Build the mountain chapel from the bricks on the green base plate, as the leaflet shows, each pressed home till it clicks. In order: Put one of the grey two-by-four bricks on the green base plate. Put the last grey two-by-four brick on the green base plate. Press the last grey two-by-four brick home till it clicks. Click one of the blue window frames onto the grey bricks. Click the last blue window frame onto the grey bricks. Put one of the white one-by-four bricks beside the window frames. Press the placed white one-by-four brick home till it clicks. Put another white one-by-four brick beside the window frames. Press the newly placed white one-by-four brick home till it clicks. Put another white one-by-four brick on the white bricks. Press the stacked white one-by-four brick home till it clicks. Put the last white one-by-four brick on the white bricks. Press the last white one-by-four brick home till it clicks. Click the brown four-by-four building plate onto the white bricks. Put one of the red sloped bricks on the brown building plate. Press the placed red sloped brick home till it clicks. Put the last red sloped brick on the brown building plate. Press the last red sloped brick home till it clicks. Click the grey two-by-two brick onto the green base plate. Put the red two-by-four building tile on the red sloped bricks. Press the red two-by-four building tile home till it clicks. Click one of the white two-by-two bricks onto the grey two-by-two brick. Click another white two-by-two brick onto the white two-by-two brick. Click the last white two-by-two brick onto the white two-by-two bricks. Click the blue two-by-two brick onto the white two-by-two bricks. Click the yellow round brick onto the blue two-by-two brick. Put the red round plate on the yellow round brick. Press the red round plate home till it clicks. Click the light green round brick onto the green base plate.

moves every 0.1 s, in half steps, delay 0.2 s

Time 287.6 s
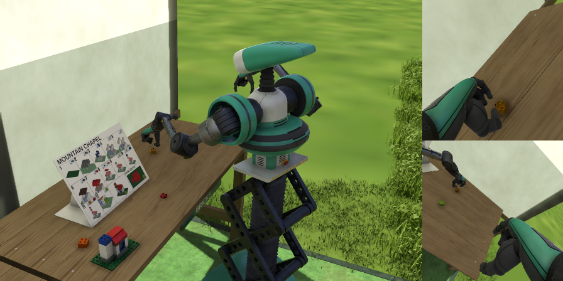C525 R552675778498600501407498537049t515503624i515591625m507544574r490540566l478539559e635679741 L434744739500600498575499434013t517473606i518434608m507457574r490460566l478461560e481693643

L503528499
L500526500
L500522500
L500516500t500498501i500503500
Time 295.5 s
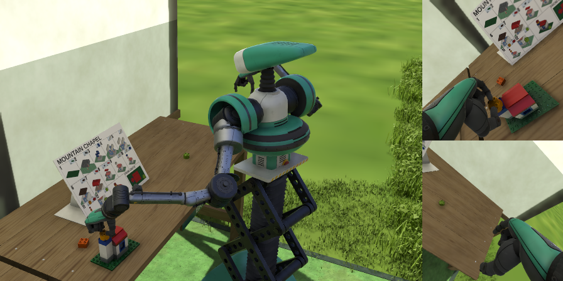C525 R553675778498600501407498537049t515503624i515591625m507544574r490540566l478539559e635680741 L421726530501600500587499451008t518469606i518437607m507455563r490457556l478458551e517685542

L500492500t500503500i500498500
L500482500t500502500i500498500m500500501r500500501l500500501
L502474505m500501505r500501502l500501504
L510470534500508500500i500498500m500500506r500502506l500501503
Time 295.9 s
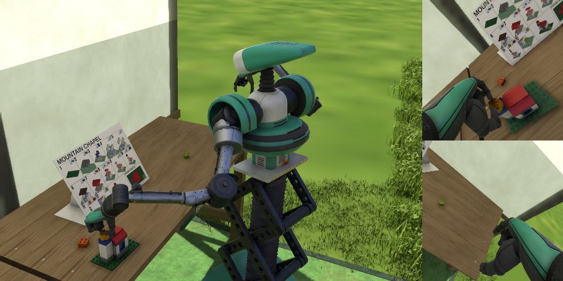C525 R552675778498600501407498537049t515503624i515591625m507544574r490540566l478539559e635679741 L421725530502600500587498451011t518472606i518436607m507455564r490458556l478458551e517685542

L523476567500516500500t499503500i499496500m500500506r500501504l501502505
L536490597500526500500t499507502i499492501m499500505l500500503e536510504
L543508614501536498500t499507501m499501504r500500502l500500503e537512507
L545518624501544498500m500501503l500500502e529514509
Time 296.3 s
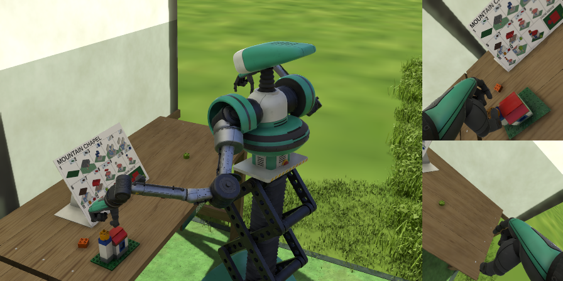C525 R552675778498600501407498537049t515503624i515591625m507544574r490540566l478539559e635679741 L423719539501600500584499445015t517474606i517432607m507456570r490459561l478460556e520685541

L545522624503548499500r500500502e520514510
L544522625502550501500m500500501r500500502
L545524624502552501500r500500502l501500501
L544522625501554498500r500500502
